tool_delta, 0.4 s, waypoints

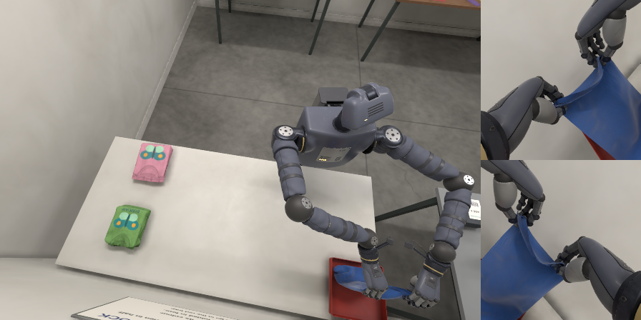R 522 1005 -101, 1 88 -48, 20 -47 -86, 0, tips 15 44 123, 21 57 125, 4 57 125, -13 53 122, -27 55 110. L 659 1007 -125, -17 88 -45, 48 47 74, 0, tips 16 -43 122, 21 -57 125, 4 -58 124, -12 -55 122, -28 -56 109. Base. Camera 1298, 0 91 42, 100 -1 0

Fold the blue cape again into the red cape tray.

R504498466499500500500t501508497i499492497m500498499r500502500l500500500 L503502465501500500500t500495498i500506498m500501500r500499500 B500500500
